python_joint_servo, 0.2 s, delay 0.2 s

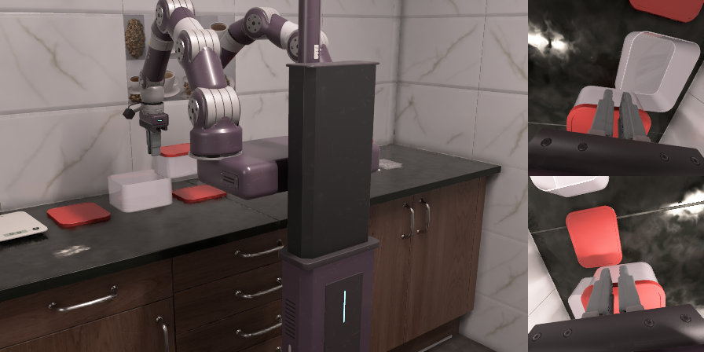R joints -19 29 26 77 -4 43 -69, 511 -44 1047, 10 -1 -100, -100 -2 -10, 13. L joints -6 31 16 91 1 36 -84, 509 136 1045, 9 -3 -100, 100 1 9, 13. Torso joints 805. Base. Camera -1079 895 1411, 78 -58 -25, -60 -80 0
right.servo_j([-0.332, 0.510, 0.459, 1.341, -0.064, 0.743, -1.209])
right.gripper.move(0.013)
left.servo_j([-0.110, 0.543, 0.278, 1.591, 0.026, 0.633, -1.471])
left.gripper.move(0.013)
torso.move(0.805)
base.move(0.000, 0.000, 0.000)

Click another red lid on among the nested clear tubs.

right.servo_j([-0.333, 0.507, 0.459, 1.341, -0.035, 0.737, -1.231])
left.servo_j([-0.113, 0.540, 0.278, 1.592, 0.056, 0.629, -1.492])
base.move(0.000, -0.014, 0.002)
